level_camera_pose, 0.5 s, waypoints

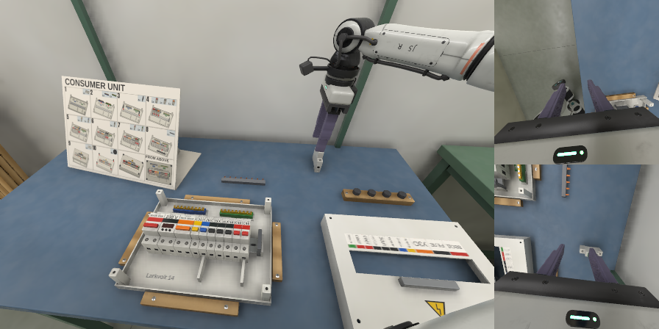R 210 332 479, -4 100 -1, 15 1 99, 61. L -424 311 86, 0 100 0, 9 0 100, 55. Base. Camera 474, 0 67 75, 100 0 0
R552583370496600499515501599061 L394578271500600500509500600055 B500500500

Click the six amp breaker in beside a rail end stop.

R562591382500600500516500599061
